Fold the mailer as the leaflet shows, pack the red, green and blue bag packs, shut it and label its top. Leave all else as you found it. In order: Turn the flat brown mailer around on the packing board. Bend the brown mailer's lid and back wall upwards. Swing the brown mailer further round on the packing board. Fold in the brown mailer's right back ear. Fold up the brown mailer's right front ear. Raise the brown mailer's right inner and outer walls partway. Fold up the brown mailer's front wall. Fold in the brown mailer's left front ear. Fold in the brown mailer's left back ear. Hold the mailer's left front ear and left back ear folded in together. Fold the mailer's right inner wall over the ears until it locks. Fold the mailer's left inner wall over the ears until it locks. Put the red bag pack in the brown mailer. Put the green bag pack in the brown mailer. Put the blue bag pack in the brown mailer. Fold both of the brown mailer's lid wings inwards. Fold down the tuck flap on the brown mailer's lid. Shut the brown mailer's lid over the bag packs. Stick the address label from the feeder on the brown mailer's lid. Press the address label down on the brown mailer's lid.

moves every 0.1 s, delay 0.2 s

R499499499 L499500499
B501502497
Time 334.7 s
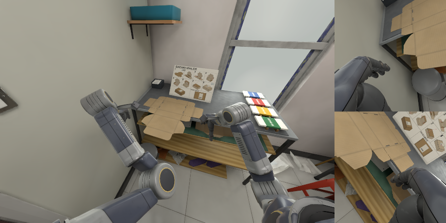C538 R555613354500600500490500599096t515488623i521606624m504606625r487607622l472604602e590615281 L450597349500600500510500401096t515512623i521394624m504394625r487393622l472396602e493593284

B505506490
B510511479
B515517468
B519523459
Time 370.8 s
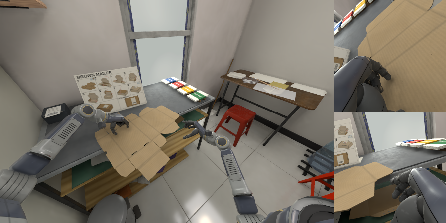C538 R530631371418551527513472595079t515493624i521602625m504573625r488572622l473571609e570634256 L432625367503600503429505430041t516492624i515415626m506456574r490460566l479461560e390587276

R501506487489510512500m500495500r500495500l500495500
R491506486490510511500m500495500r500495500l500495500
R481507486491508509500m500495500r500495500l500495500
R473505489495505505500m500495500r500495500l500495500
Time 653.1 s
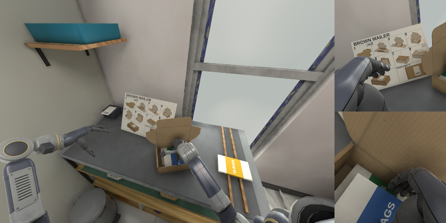C538 R515654346500600507489493599066t515506624i521586626m504586625r488587622l473589609e561635258 L424606331551585515475531408096t515512623i521394624m504394625r488393621l472395602e410625249

Rt500505500
hold
Rt501506500
hold
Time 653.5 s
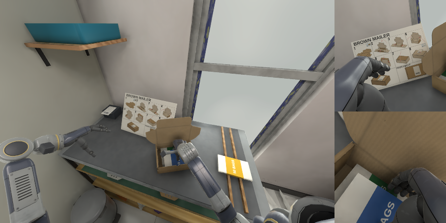C538 R515654346500600507489493599065t515506624i521586626m504586625r488587622l473589609e561635258 L424606331551585515475531408096t515512623i521394624m504394625r488393621l472395602e410625249

Rt501506501
hold
Rt500502501
Rt500501500
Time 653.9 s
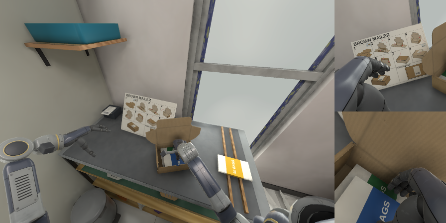C538 R515654346499600507489493599061t515510625i521586626m504586625r488587622l473589609e561635258 L424606331551585515475531408096t515512623i521394624m504394625r488393621l472395602e410625249

hold
Rt500500499
hold
Rt500499500
hold
hold
Rt500499500
Rt499498500m501500500
hold
hold
Rt499497500
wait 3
Rt499497500m500501501
hold
Rt500497500
R500500498m500499500
R501497496499500500500t500498500m500499499
R501495491497499500500
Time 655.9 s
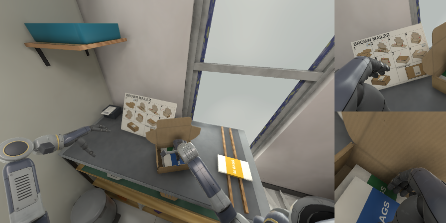C538 R515654346500600507489493599065t515506624i521586626m504587626r488587622l473589609e561635258 L424606330551585515475531408096t515512623i521394624m504394625r488393621l472395602e410625249

R500496486495499500500t500501500
R500499483494499499500t500502500
R501502484494498499500
R501503489495499500500
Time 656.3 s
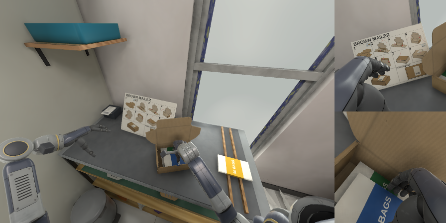C538 R515653341500600500488500599065t515506624i521586626m504586625r488587622l473589609e561635257 L424606330551585515475531408096t515512623i521394624m504394625r488393621l472395602e410625249

R501503495497500500500
R501503499
hold
hold
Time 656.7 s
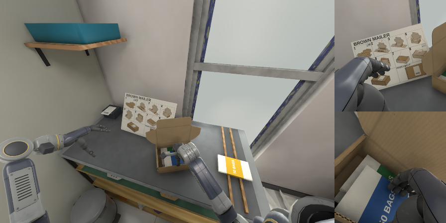C538 R515655338500600496487504599064t515507624i521586625m504586625r488587622l473589609e561635257 L424606330551585515475531408096t515512623i521394624m504394625r488393621l472395602e410625249

Ri500501500
R501501499499500500500
R500501500t500493500i500509500m500507500r500507500l500505498
R499501500t500488500i500516499m500515500r500512500l500510496
R498501500i500518499m499517500r500511500
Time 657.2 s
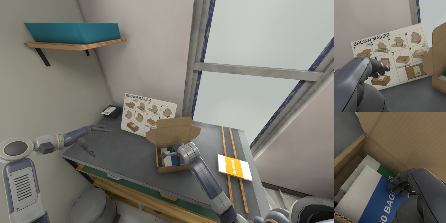C538 R515655338500600495487505599066t515506625i521587626m504587625r488588622l472590609e561635258 L424606331551585515475531408096t515512623i521394624m504394625r488393621l472395602e410625249

R497501500t501491500i500510499m499514500
R496502499t501491499i500499500m499510500
R496502499t502491499i500495501m500503500
Rm500496500
